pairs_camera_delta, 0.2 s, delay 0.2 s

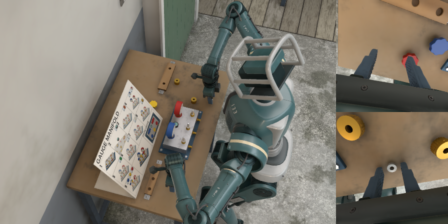R 214 -67 2131, 13 56 82, 29 -81 51, 34. L 25 301 1847, 1 53 85, 22 -83 52, 56. Base. Camera 1784, -1 -53 -85

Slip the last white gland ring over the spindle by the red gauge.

R: position x=+0 y=+2 z=+3 rotation rx=+0.0 ry=-0.1 rz=+0.1 | L: position x=+0 y=+0 z=+0 | base forward=+0 left=+0 turn_left=+0.0
